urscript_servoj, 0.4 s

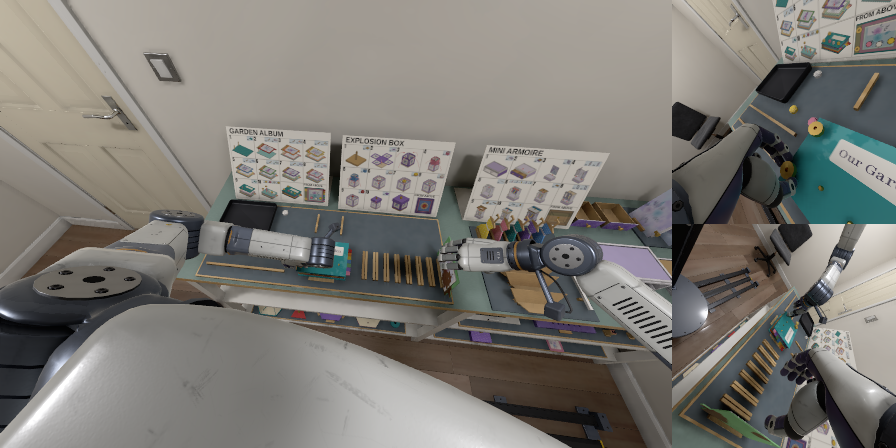R joints 41 60 -57 111 91 -55 -76, 469 -189 222, 35 7 -93, -25 97 -2, 60, tips 15 9 125, 21 84 125, 4 84 125, -12 85 122, -27 87 109. L joints 39 42 -85 108 26 -107 150, 386 257 68, 0 0 -100, -17 -99 0, 21, tips 15 -28 124, 24 -64 125, 6 -64 125, -10 -40 66, -22 -39 59. Torso joints 819. Base. Head 21 55. Camera 118 26 770, 54 20 -82, 36 -93 0
servoj([0.7073, 1.0409, -0.9898, 1.9301, 1.5888, -0.9638, -1.3341]) # right
rq_move(96) # right
set_thumb([0.015, 0.009, 0.125]) # right
set_index([0.021, 0.084, 0.125]) # right
set_middle([0.004, 0.084, 0.125]) # right
set_ring([-0.012, 0.085, 0.122]) # right
set_little([-0.027, 0.087, 0.109]) # right
servoj([0.6765, 0.7354, -1.4830, 1.8770, 0.4547, -1.8628, 2.6245]) # left
rq_move(199) # left
set_thumb([0.015, -0.028, 0.124]) # left
set_index([0.024, -0.064, 0.125]) # left
set_middle([0.006, -0.064, 0.125]) # left
set_ring([-0.010, -0.040, 0.066]) # left
set_little([-0.022, -0.039, 0.059]) # left
set_torso([0.819])
set_base([0.000, 0.000, 0.0000])
set_head([0.3643, 0.9580])

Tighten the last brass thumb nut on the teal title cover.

servoj([0.7074, 1.0395, -0.9906, 1.9306, 1.5865, -0.9636, -1.3318]) # right
rq_move(97) # right
set_middle([0.004, 0.084, 0.126]) # right
servoj([0.7331, 0.8524, -1.6583, 1.9994, 0.2277, -1.6296, 2.3128]) # left
rq_move(245) # left
set_thumb([0.016, -0.039, 0.121]) # left
set_index([0.022, -0.058, 0.123]) # left
set_middle([0.006, -0.058, 0.123]) # left
set_ring([-0.010, -0.040, 0.061]) # left
set_little([-0.021, -0.040, 0.056]) # left
set_base([0.000, 0.000, -0.0001])
